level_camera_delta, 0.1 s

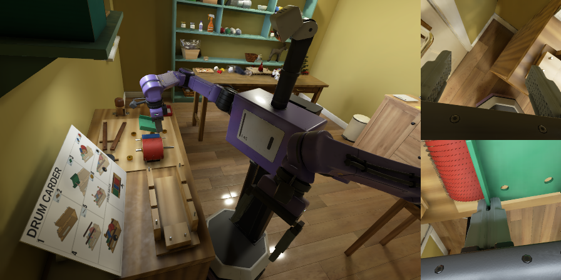R -169 535 794, 10 99 8, -31 -5 95, 3. L 147 403 236, -37 87 -33, -67 0 74, 94. Base. Camera 698, 7 58 81, 99 -13 0

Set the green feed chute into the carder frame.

R515498440494523499497 L500500500500500500500 B500500500
